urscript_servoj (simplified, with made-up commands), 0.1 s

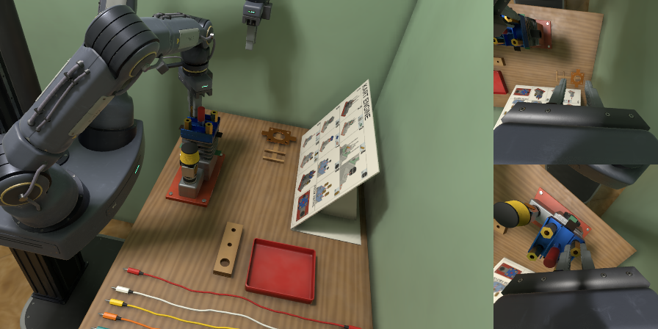R joints -42 54 31 82 -35 73 41, 303 198 1019, 0 0 -100, -67 74 0, 17. L joints -3 8 -15 82 -18 86 -12, 416 380 1158, 0 0 -100, 0 100 0, 36. Torso joints 537. Base. Camera 543 -637 1623, -7 73 -68, 98 18 10
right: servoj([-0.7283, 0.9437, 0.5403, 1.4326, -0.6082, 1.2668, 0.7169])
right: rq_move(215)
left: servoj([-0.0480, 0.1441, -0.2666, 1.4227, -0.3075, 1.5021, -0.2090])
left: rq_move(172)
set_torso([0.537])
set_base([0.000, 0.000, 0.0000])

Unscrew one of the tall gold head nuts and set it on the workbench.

right: servoj([-0.6604, 0.9791, 0.6592, 1.4305, -0.7006, 1.3121, 0.2850])
right: rq_move(255)
left: servoj([-0.0482, 0.1449, -0.2665, 1.4248, -0.3077, 1.4999, -0.2079])
set_base([0.000, 0.000, -0.0004])
